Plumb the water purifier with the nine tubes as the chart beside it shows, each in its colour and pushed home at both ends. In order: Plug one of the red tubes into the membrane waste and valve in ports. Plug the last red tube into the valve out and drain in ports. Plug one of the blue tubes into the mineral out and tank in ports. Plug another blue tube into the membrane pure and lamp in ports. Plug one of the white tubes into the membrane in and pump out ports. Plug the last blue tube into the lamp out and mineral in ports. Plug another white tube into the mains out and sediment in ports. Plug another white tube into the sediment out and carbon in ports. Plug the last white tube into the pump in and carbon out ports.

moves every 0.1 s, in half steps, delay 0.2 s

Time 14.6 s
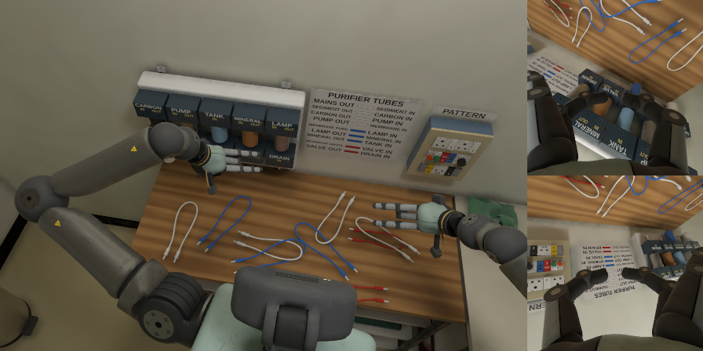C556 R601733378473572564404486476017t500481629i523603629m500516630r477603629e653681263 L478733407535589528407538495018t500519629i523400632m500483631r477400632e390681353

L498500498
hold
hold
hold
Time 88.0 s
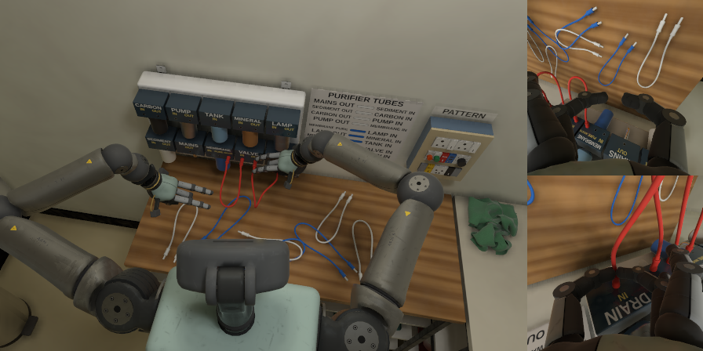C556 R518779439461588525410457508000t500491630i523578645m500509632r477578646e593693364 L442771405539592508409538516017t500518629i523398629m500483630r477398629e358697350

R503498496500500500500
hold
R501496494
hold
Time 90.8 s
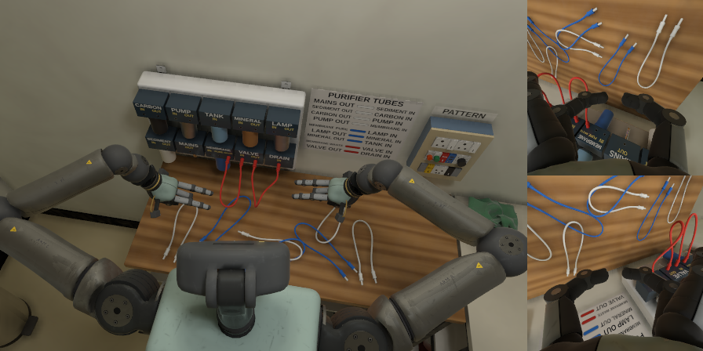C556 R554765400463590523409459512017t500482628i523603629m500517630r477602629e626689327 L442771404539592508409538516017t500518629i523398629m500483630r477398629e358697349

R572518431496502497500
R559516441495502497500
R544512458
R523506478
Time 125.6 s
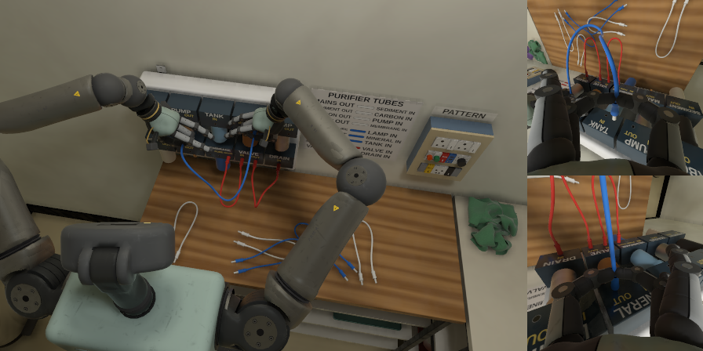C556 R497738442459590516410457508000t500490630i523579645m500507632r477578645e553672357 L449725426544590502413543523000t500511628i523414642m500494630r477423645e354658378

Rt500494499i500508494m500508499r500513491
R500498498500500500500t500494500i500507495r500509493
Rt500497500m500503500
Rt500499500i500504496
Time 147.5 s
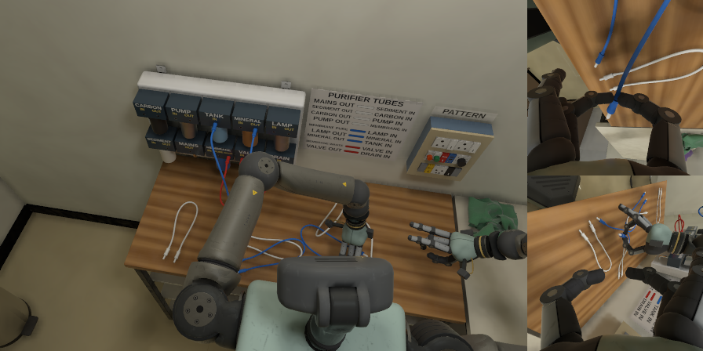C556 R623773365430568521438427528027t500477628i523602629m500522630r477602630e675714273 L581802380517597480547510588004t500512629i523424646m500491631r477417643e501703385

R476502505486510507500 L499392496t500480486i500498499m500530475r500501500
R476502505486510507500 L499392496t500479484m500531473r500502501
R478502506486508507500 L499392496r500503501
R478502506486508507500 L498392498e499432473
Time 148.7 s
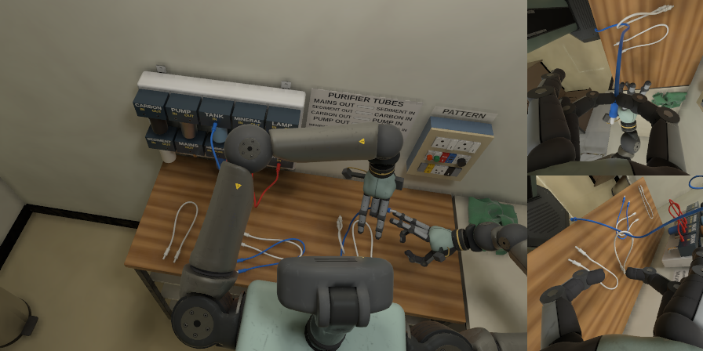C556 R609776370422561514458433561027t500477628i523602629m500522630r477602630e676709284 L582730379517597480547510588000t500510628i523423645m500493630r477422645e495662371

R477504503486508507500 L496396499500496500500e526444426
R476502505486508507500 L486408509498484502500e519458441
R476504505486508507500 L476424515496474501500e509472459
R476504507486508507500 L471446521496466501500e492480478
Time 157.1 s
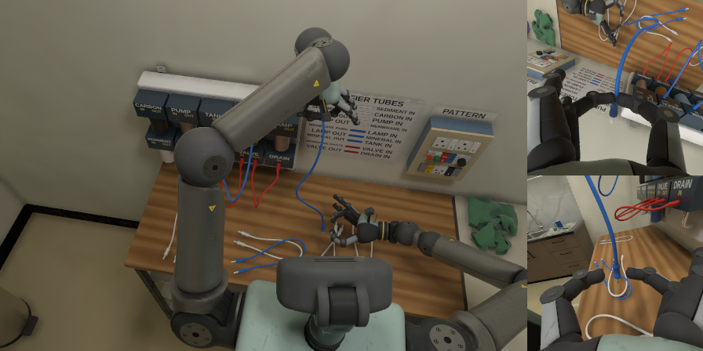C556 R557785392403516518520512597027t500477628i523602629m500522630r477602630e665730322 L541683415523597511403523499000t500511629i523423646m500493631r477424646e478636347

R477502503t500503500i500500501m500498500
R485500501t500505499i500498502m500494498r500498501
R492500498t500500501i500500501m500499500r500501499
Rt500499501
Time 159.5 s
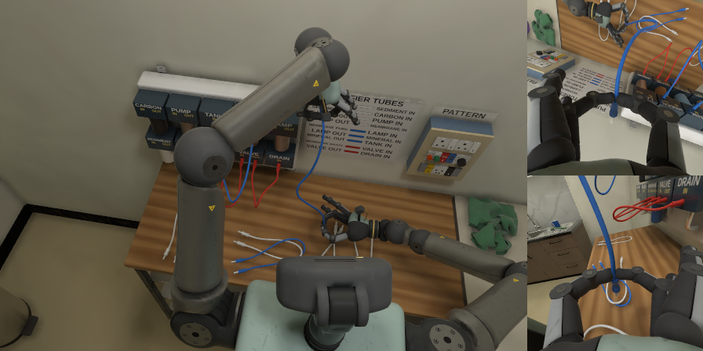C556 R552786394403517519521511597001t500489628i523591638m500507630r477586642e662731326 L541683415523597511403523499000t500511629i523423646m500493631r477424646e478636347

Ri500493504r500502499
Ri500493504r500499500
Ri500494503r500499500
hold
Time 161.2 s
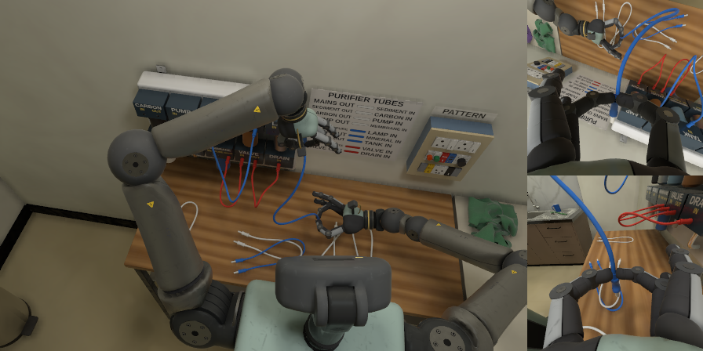C556 R547781396404524512511495599002t500488629i523578645m500508631r477578645e660726332 L529699401529595512404529502000t500511629i523422645m500493631r477423645e445645351

R478472510521486488500 L434576455499502494500t500482486m500528476
R476472509521486486500 L427578470499502494500t500482487m500528477
R475472511519488486500e477458530 L422576482501502496500t500485490i500502500m500524482r500504502e424566480
R475472511519488486500 L422576490500502498500t500489493i500502501m500519487e432566475
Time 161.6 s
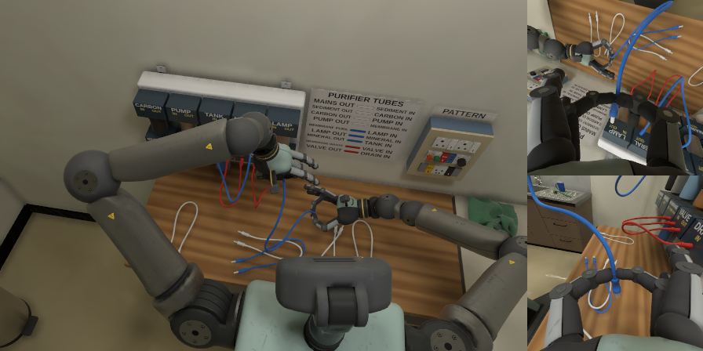C556 R542775399405532506499478598002t500488629i523578645m500508631r477578645e656719338 L516716389535593512406535504000t500510629i523422645m500493631r477422645e422658350

R478472510521486486500 L424576492500502498500m500519487r500502501e436572474
R480474508521486488500 L422576494500502498500t500490494m500517489e439578469
R478472508521486488500 L422574494500502498500t500489493i500500499m500519487r500498499
R478472510521486486500 L422574494t500490493i500499499m500517488
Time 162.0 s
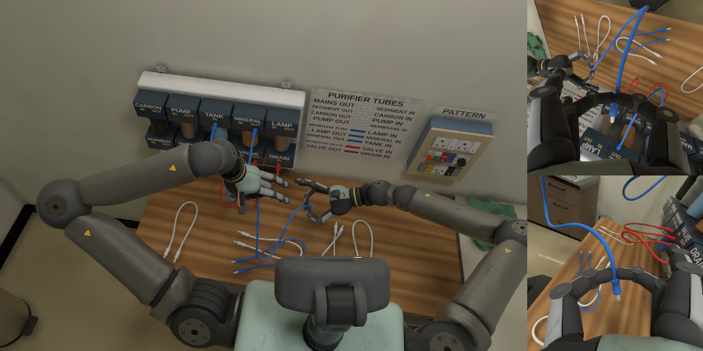C556 R537770401409541502486464592002t500488629i523578645m500508630r477578645e651710344 L499733387538592512408538505000t500510629i523424646m500492631r477425646e405675344

R478470510521488486500 L422574494500500498500
R478472510519488488500 L424574494500500498500t500489493m500519487
R478472508519486488500 L424576492500502498500t500487491m500522484
R480472508521486486500 L426574495t500485489m500524481
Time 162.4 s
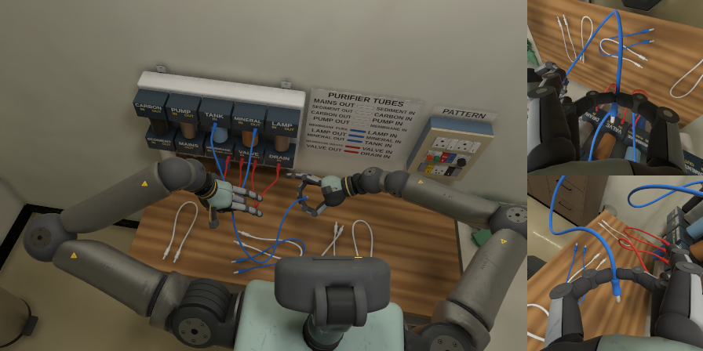C556 R532764404413550501473452583002t500488629i523578645m500508630r477578645e646701349 L482751386540591512409540506001t500510629i523423646m500492632r477423646e393695334

R480472508521486486500 L426574495500500498500t500483488m500527478
R480472508521486488500e462456515 L426574493500502498500t500481486m500529475e488554440
R480474508521488488500 L424574492t500482486e491532443
R480472508521488488500 L422576494500500500500t500484488m500527479e493512443
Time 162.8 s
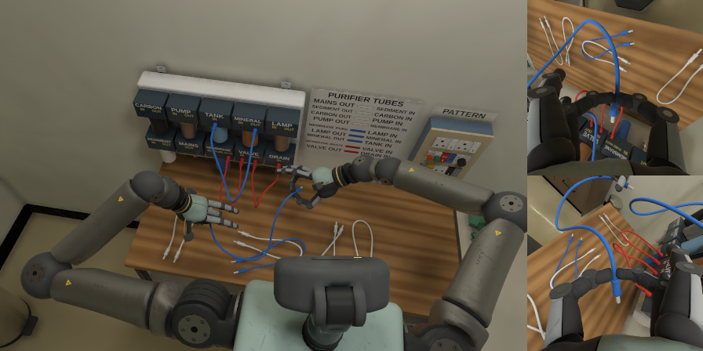C556 R527759406419558500459443572002t500488629i523578645m500508630r477578645e639693352 L465768385543590511410542507000t500510629i523423645m500492631r477423646e388714321

R480472508519486488500 L425574497502500498500t500487491i500501501m500522484r500501500
R478472510521486486500 L432570504502502498500m500521485
R478474508521486486500 L464550535500502498500i500501500m500522484
R478472508521488488500 L503524566t500489493m500519487
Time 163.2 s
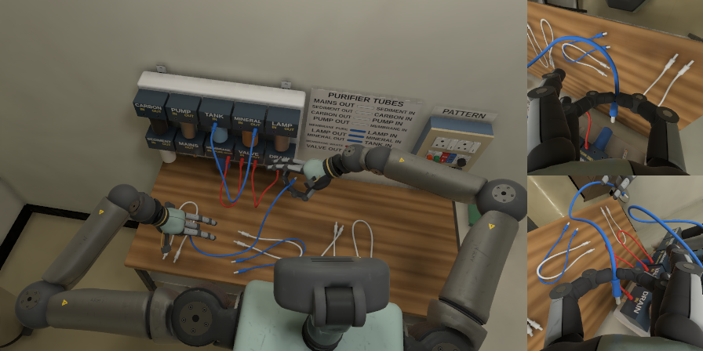C556 R522753409425566502447438557001t500488629i523578645m500508630r477578645e631683354 L447785384545589512411544508000t500510629i523423645m500492631r477423646e386720309

R481472510521488488500 L538496582500500500500t500487491i500499499m500522484r500499500
R481472510521486486500 L560474584t500485489m500525481
R480472506521486486500 L565466581i500498499m500524481r500498499
R478472506521486488500 L564466583t500487491i500496498m500521484r500497498e533456597
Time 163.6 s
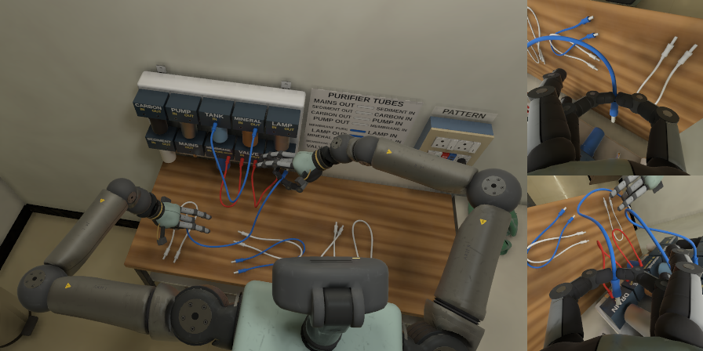C556 R517748411431573506435436541001t500488629i523578645m500508630r477578645e622675355 L445792397546588511411545509000t500510629i523424646m500492632r477424646e387715320

R478472506521486488500e452464496 L560470584i500494498m500522484r500495497
R478472508521488486500 L556472592t500488492i500493497m500520486r500493497
R478472508521488486500 L548484594t500491494i500494497m500516489r500493497
R480474506519486488500 L537492596t500493496i500495497m500513493r500494497
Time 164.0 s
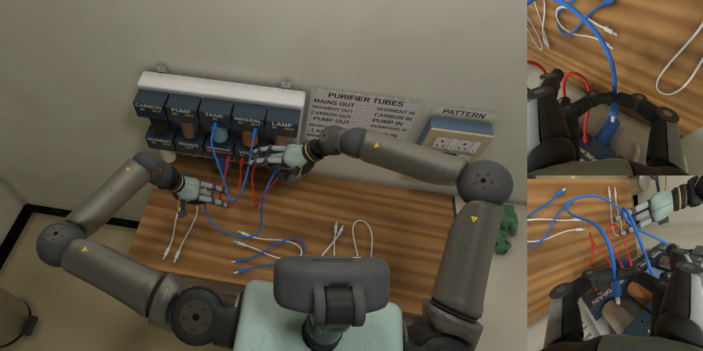C556 R512742414438578510425438523002t500488629i523578645m500508630r477578645e613667354 L459785417546588511411545509000t500510629i523420644m500492632r477421644e395705342

R485480505514490491500 L523498576t500496497i500495497m500509495r500495497
R489486502511494494500 L514500552i500494496m500508496r500494496
R496492497507496497500 L507498524t500495497i500494497m500508495r500495497
R501494496 L503496507i500497498m500509494
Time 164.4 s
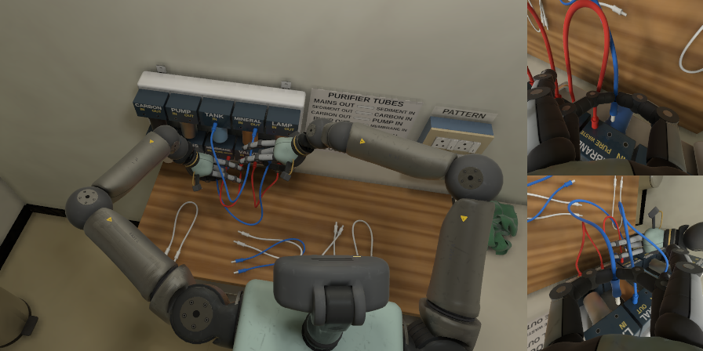C556 R507737416444582516418443508002t500488629i523578645m500508631r477578645e604660352 L466783437546588511411545509001t500511630i523413640m500492632r477413640e407701359

Lt500494497i500501500m500510494r500500501
Lt500493496i500501500m500511493r500502501
Li500502501
Lt500492495i500503502m500512492r500501500
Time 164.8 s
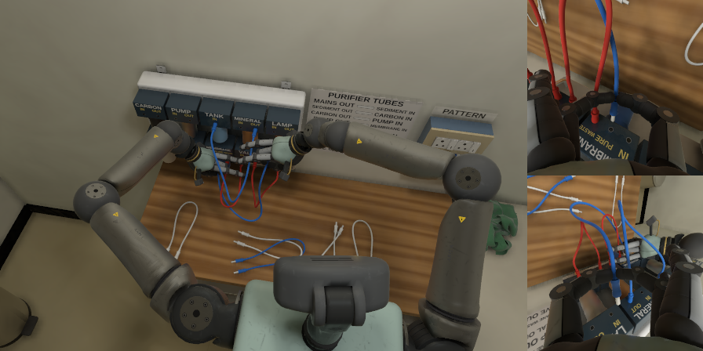C556 R507736416445582518417444505002t500488629i523578645m500508631r477578645e603659351 L467783440546588511411545509001t500511630i523409638m500492632r477408637e409701362

Li500504503m500513491r500503502
hold
R503498495 Lt500491494i500504502m500515490r500505503
R507498495 L507496497
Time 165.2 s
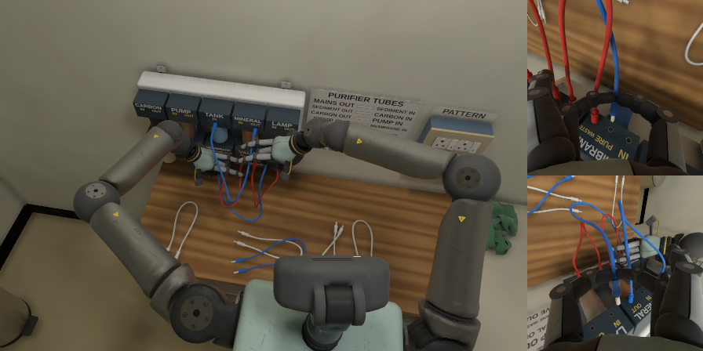C556 R507736416445582518418444505002t500488629i523578645m500508631r477578645e603659351 L467783441546588512411545509001t500511630i523412640m500492632r477411639e409701362

Lt500490494i500504502m500516489r500504502
Li500504502r500504502
Lt500489493i500504502m500517488r500505502
hold
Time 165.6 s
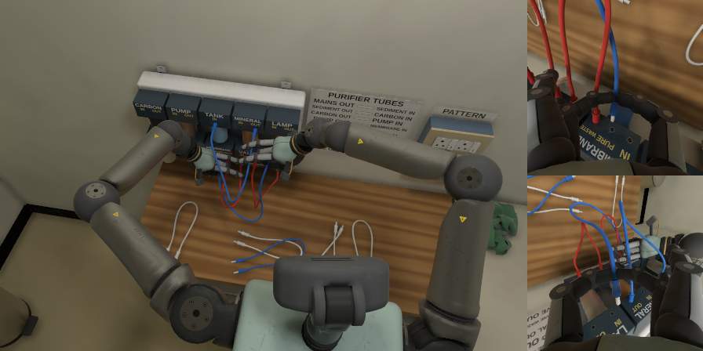C556 R507736416445582518418444505002t500488629i523578645m500508631r477578645e604659351 L467783441546588512411545509001t500511629i523416642m500492632r477415642e410701362

L500498500i500503502r500503502
L498492508
R503498496 L499488516
L501490516
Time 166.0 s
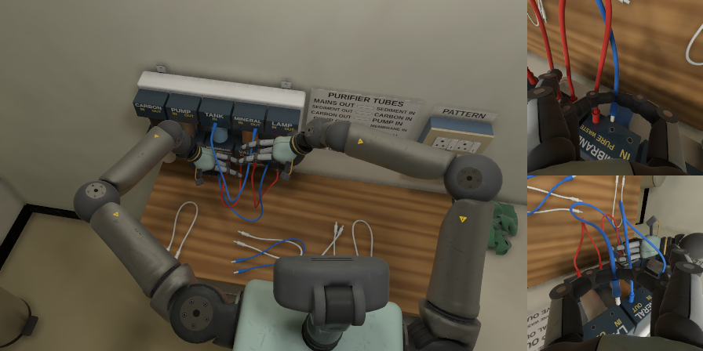C556 R507736416445582518418444505002t500488629i523578645m500508631r477578645e604659351 L467783441546588512411545509001t500511629i523420644m500492632r477420644e410701362

L503498513
L504500509
L504500509
L501492504504506501500
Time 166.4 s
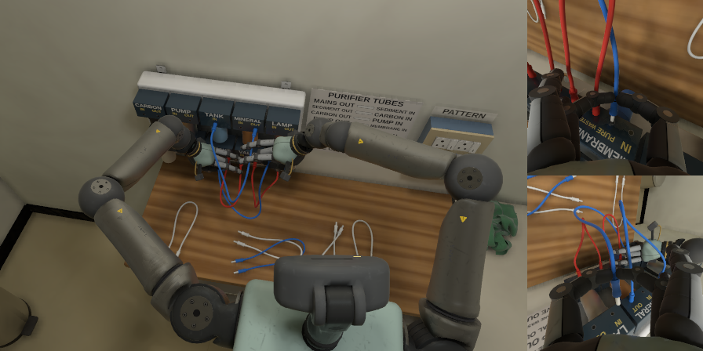C556 R507736416445582518418444505001t500488629i523578645m500508631r477578645e604659351 L467782445546588511411545509001t500511629i523421645m500492632r477421645e412700365

L496484501508512502500
L495482503508514502500t500487491m500521485
L496480507508514502500t500488492m500520486r500500499
L500482510506510501500i500498499m500519486r500498499
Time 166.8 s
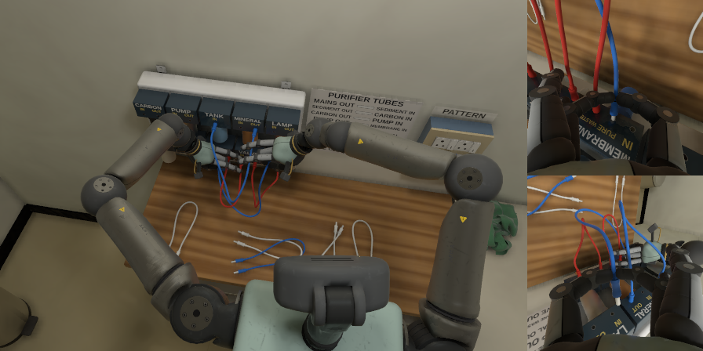C556 R507736416445582518418444505001t500488629i523578645m500508631r477578645e604659351 L467781446546588512411544514001t500511629i523421645m500492632r477421645e413700365

L503482515i500496498m500520485r500496498
L505484513t500487491i500495497m500521485r500495497
L507484514t500486491i500495497m500522484r500495497
L507484514t500486490m500522483
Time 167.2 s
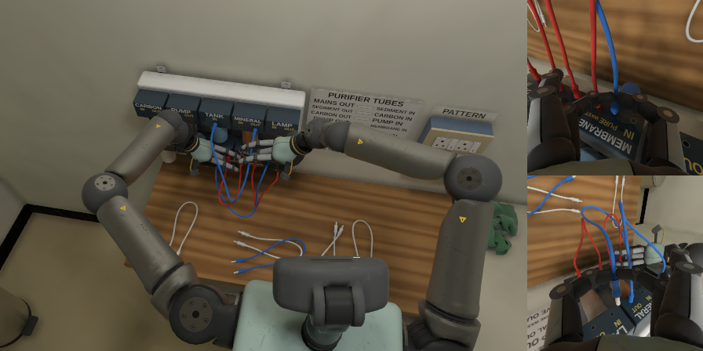C556 R507736416445582518418444505001t500488629i523578645m500508631r477578645e604659351 L465779447546588510412543521000t500511630i523420644m500493632r477419644e414698366

Lt500485489m500523482
Lt500484489m500524481
hold
L508488512t500483488m500525480
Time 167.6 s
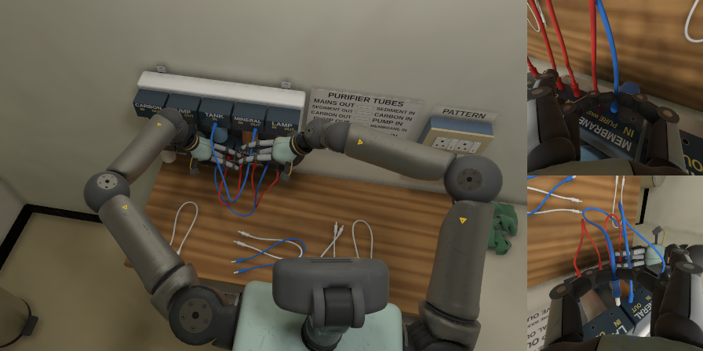C556 R507736416445582518418444505001t500488629i523578645m500508631r477578645e604659351 L465779447545589510412543520000t500511630i523415642m500493632r477415641e415698367

L511492517m500526479r500501501
L512496521
L513494525t500482487i500501501m500527478r500502501
L512492529i500502501m500527477
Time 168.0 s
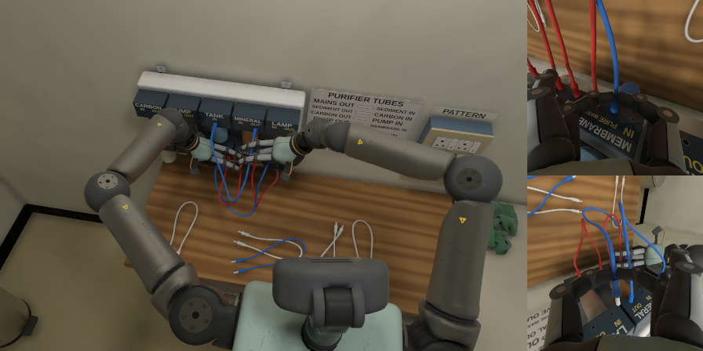C556 R507736416445582518418444505001t500488629i523578645m500508630r477578645e604659351 L465779447545589510412543520000t500511630i523415642m500493632r477415641e416698368

L511488533
L509484535t500481486i500502501m500528475r500501501
L508480539
L505480534t500480485i500502501m500530474r500502501
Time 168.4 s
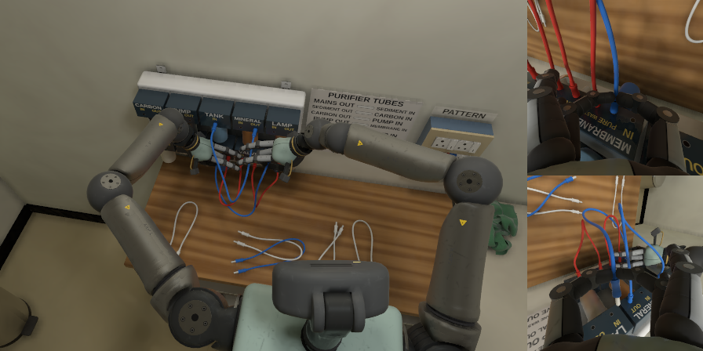C556 R507736415445582518418444505001t500488629i523578645m500508630r477578645e604660351 L465779448545589509412543520000t500511630i523417643m500493632r477417642e417698369

hold
L508482530t500480484i500502501m500531472r500502501
L508488512e490488490
L508494493t500479483i500502501m500532470r500502501e476494479
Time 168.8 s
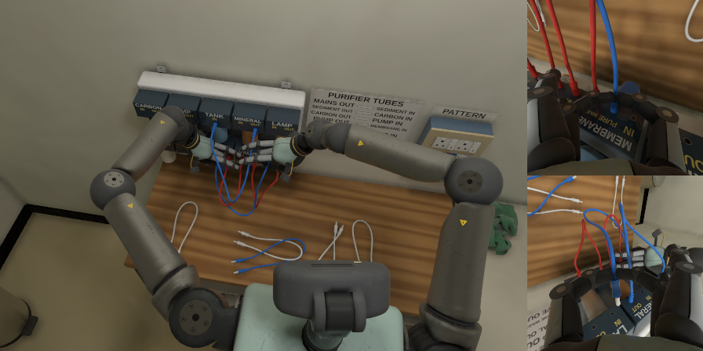C556 R507736415445582518418444505001t500488629i523578645m500508630r477578645e604660351 L465779448545589509412543520000t500510630i523418643m500492633r477419643e418698370

L506494491506502499500
L506492491
hold
Lt500478482i500502501m500533469r500502501
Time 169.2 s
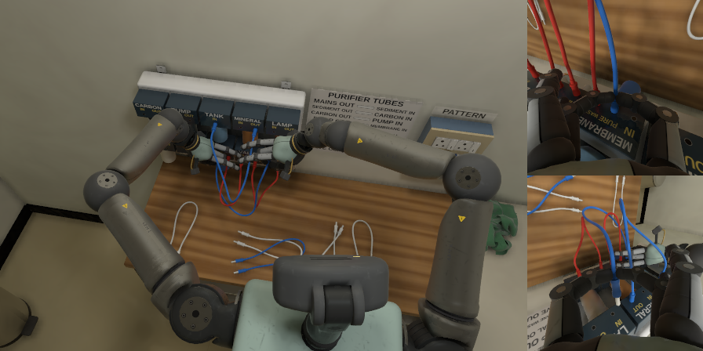C556 R507737417445582517418444505001t500488629i523578645m500508630r477578645e604659351 L466779448546588511412543521000t500510630i523420644m500492632r477420644e415697367

hold
hold
L501496494500500500500
L501496494
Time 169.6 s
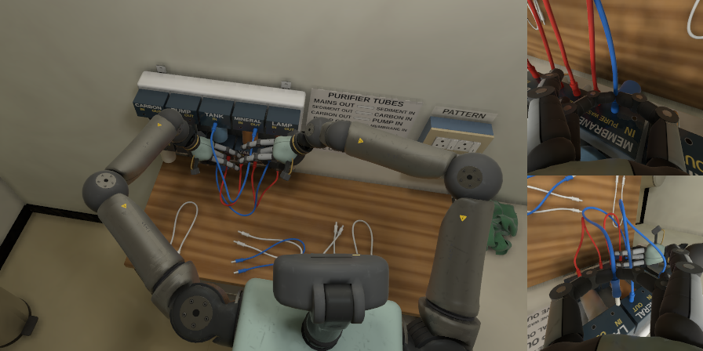C556 R507736417445582518418444505001t500488629i523578645m500508630r477578645e604659351 L466779448545588512412543521000t500510630i523421645m500493633r477421645e414697367

hold
hold
hold
Lt500482486i500496498m500528476r500496498
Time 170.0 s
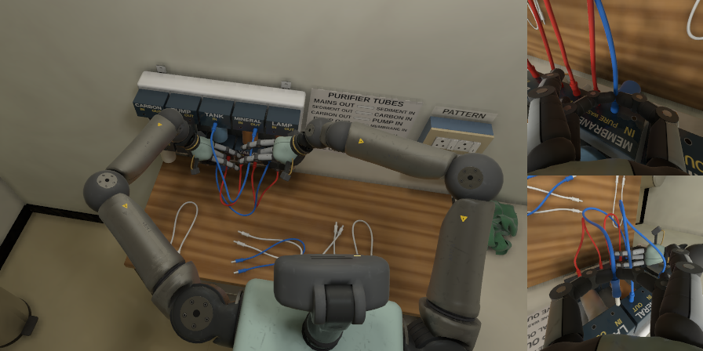C556 R507736416445582518418444505001t500488629i523578645m500508630r477578645e604659351 L466779448545588511412543520000t500510630i523422645m500493633r477422645e415697367

Lt500493493i500486492m500512489r500486492
Lt500504499i500482489m500496497r500483490
Lt500506499i500483489m500493498r500481487
Lt500506499i500488491m500492499
Li500492494r500492493
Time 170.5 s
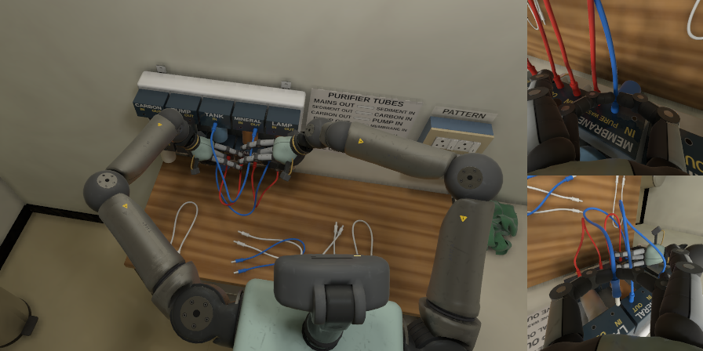C556 R507736416445582518418444505001t500488629i523578645m500508630r477578645e604659351 L466779448545588511412543521003t500512629i523408637m500491630r477408637e415697367

Lt500502500m500498500
hold
L497488493t500502500m500498500
L489472485502502500500
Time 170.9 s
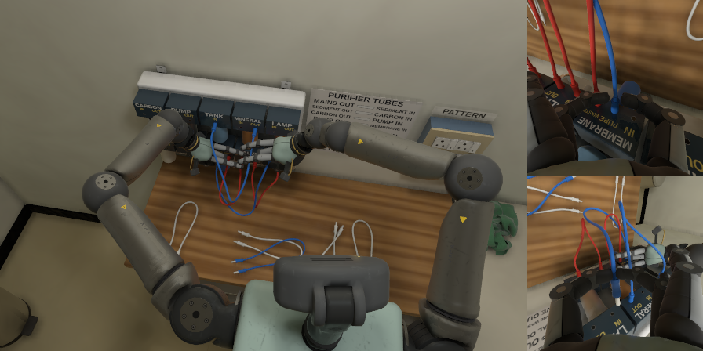C556 R507736416445582518418444505001t500488629i523578645m500508630r477578645e604659351 L465779448546588511412543521014t500517629i523398629m500485630r477398629e414698366

L475462483
L465460482
R499498496 L456462485
R497502495500502500500 L451468488
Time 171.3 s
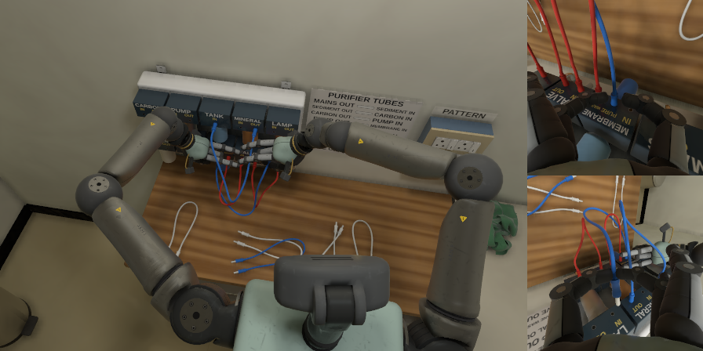C556 R507736416445582518418444505001t500488629i523578645m500508630r477578645e604659351 L462773445546588512412542522017t500518628i523397629m500483630r477397629e412696364

R496506497498504502500 L449472489
R496506497496504501500 L447474489
R496506497498504502500 L450474483
R496506497498504502500 L454476474498500500500
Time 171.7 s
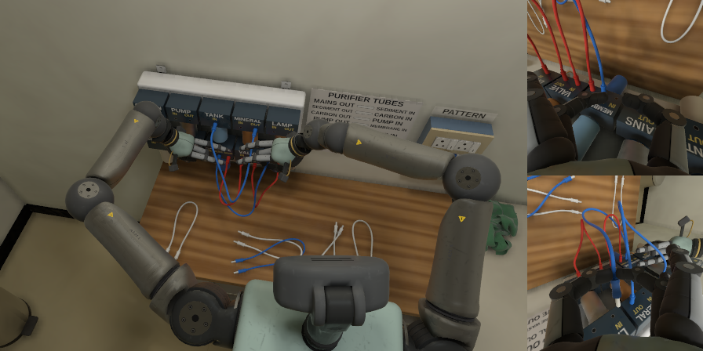C556 R506737416445582518418443507001t500488629i523578645m500508630r477578645e604660351 L450767443546588512412543522017t500518628i523397629m500483630r477397629e409694359

R496506499498504502500 L463482460
R496506501498504502500 L478488448498498498500
R497506504498506502500 L490494441499498496500e467508454
R497506505498506502500 L499498438499500496500e470514457
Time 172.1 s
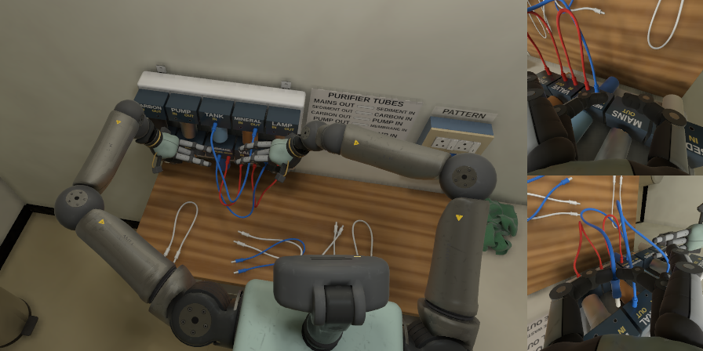C556 R505739417445582518419443511001t500488629i523578645m500508630r477578645e603661353 L441763437547588511413544521017t500518628i523397629m500483630r477397629e404693354

R498506508498504502500 L503500437
R500506510498504500500 L505502438497500495500
R501506513498502500500 L504502440
R501504513498502502500 L503502437497500495500
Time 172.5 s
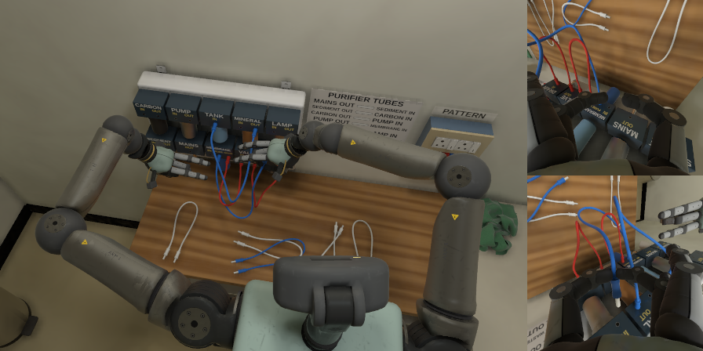C556 R504741418445582518420442515001t500488629i523578645m500508630r477578645e602663354 L441763424549586511414546521017t500518628i523397629m500483630r477397629e396698342

R501504513 L505502438
R503500513500502500500 L504502440499500496500
R504500511 L504502440497500495500
R503502513 L507502438497500495500
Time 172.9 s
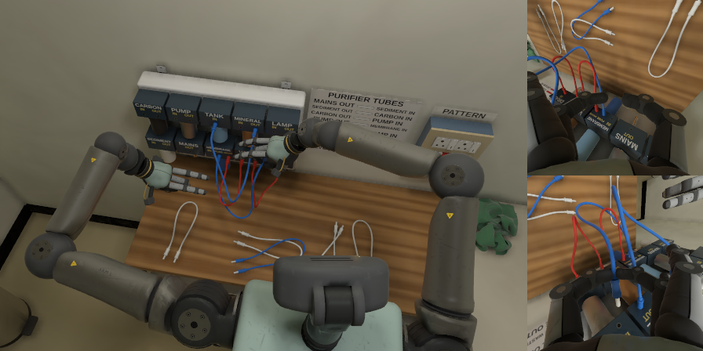C556 R504742422445582518420442517001t500488629i523578645m500508630r477578645e600665356 L441764410552585510415549520017t500518628i523397629m500483630r477397629e391705332

R503502513 L511504439497500493500
R505500513 L513506439495500493500
R505500513 L516506442496500491500e493522458
R505500513 L522508443496500489500e493514458
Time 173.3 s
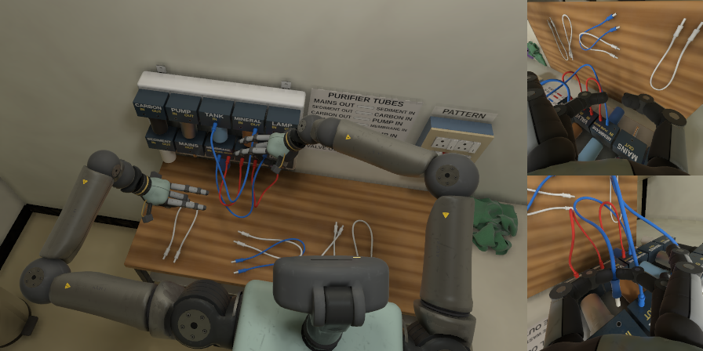C556 R504743425445582518420443518001t500488629i523578645m500508630r477578645e598667357 L443765397556583509418554518017t500518628i523397629m500483630r477397629e388714321

R505498513 L534512454495500487500e495504466
R504498511 L545514471493500484500e498492481
R505500513 L551516492491500484500
R505500513 L552514513493498482500
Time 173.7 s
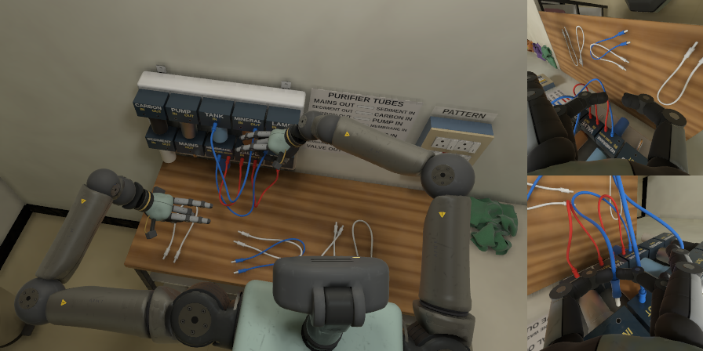C556 R505743429445582518420443518001t500488629i523578645m500508630r477578645e597668358 L449768387563578506423561516017t500518628i523397629m500483630r477397629e386718311

R504500511 L541510521497498487500
R503498507 L527506516498500491500
R504496501 L516500510499500496500
hold
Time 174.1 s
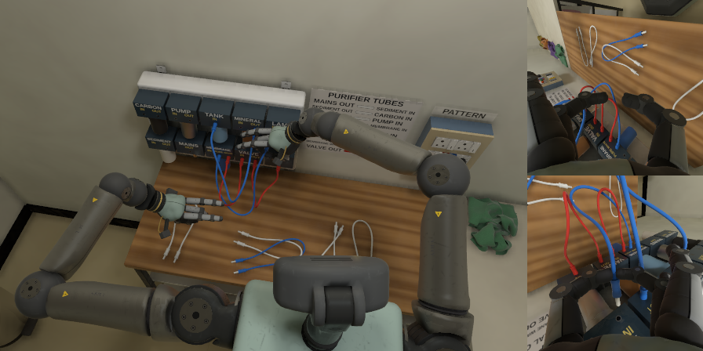C556 R505744432445582518420443518001t500488629i523578645m500508630r477578645e596669359 L458771390570571503429570513017t500518628i523397629m500483630r477397629e386716314

R503498496 L503498496
hold
hold
hold
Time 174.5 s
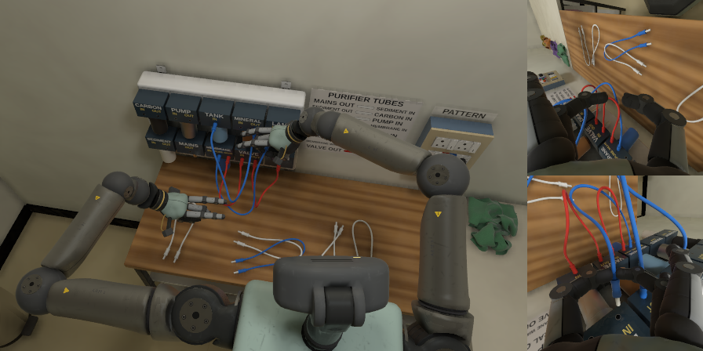C556 R505743432445582518420443518001t500488629i523578645m500508630r477578645e596670359 L460771391571570503430571512017t500518628i523397629m500483630r477397629e387715316

hold
L502498498
R505498497 L504498499
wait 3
R510492510
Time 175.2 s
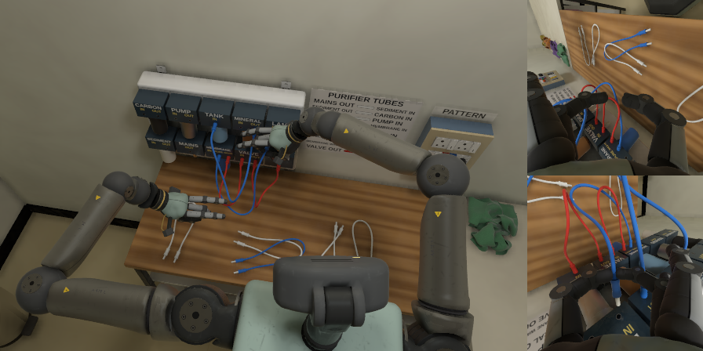C556 R506744433445582518420443518001t500488629i523578645m500508630r477578645e596670359 L460771391571570503430571512017t500518628i523397629m500483630r477397629e387715316

R517490524
R514494523
R507498514
R504500511
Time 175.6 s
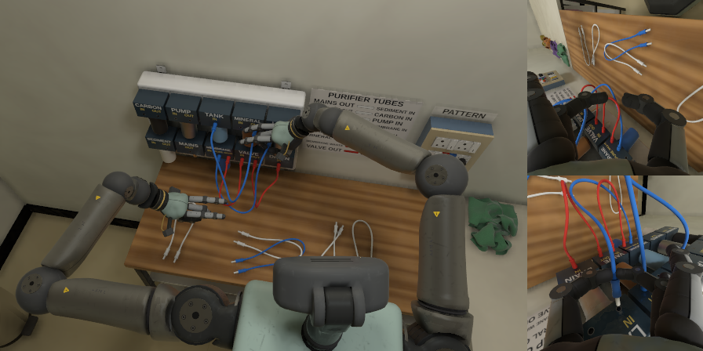C556 R508742436445582518420443518001t500488629i523578645m500508630r477578645e595670360 L460771391571570503430571512017t500518628i523397629m500483630r477397629e387715316

R502500509
R508492502502496500500
R513480497506492499500e497488495
R517476497509490498500t500511493m500482488
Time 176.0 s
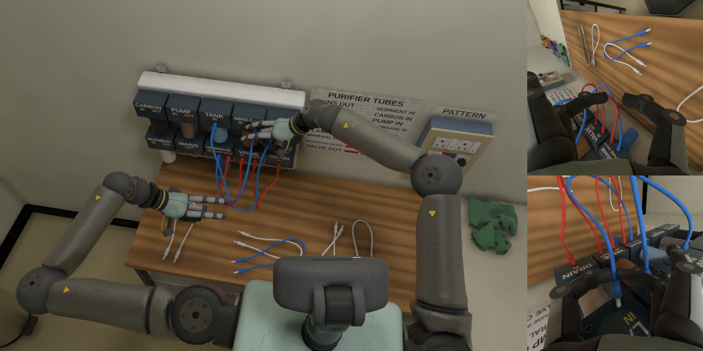C556 R508743439445582518420443517001t500488629i523578645m500508630r477578645e594672361 L460771391571570503430571512017t500518628i523397629m500483630r477397629e387715316

R516478503509490498500t500513492m500479486
R514480509506492499500t500515490m500477483
R511484515t500517488m500474480
R510488519t500519486m500472477
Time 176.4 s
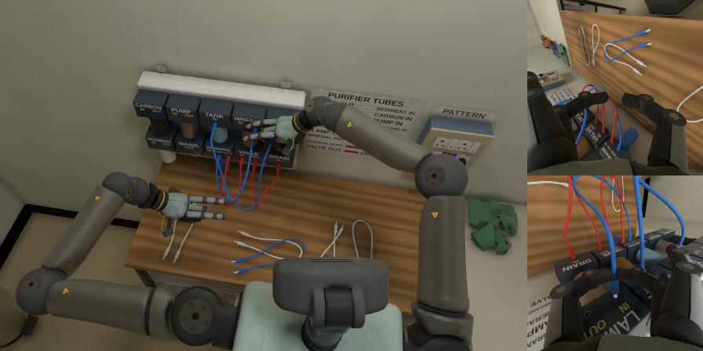C556 R510739438445582517418443508001t500488629i523578645m500507630r477578645e594669359 L460771391571570503430571512017t500518628i523397629m500483630r477397629e387715316

R507492514t500520485m500470474
R507492514
hold
hold
